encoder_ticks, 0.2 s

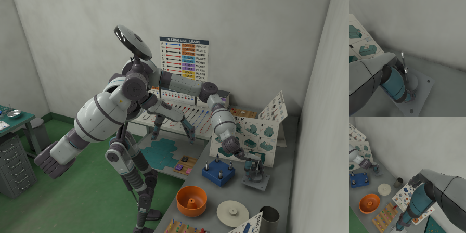R joints 123 111 -63 123 100 -92 14, 348 -579 574, 1 0 -100, 100 0 1, 119, tips 21 -14 152, 30 130 154, 6 130 155. L joints 91 4 -104 77 31 -69 131, 786 -225 61, 21 -35 -91, -87 -50 -1, 38, tips 22 -18 153, 22 -99 155, 8 -53 89. Torso joints 524. Base. Camera 460 -1360 1127, -11 86 -51, 99 11 -3
3449,3311,1332,3442,3190,996,2202,119,21,-14,152,30,130,154,6,130,155,3083,2095,862,2921,2405,1265,3537,38,22,-18,153,22,-99,155,8,-53,89,524,0,0,2048

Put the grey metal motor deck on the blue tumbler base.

3450,3313,1333,3444,3192,995,2202,119,21,-14,152,30,130,154,6,130,155,3104,2102,866,2948,2418,1248,3534,23,24,-56,144,27,-63,147,8,-54,85,524,0,0,2048
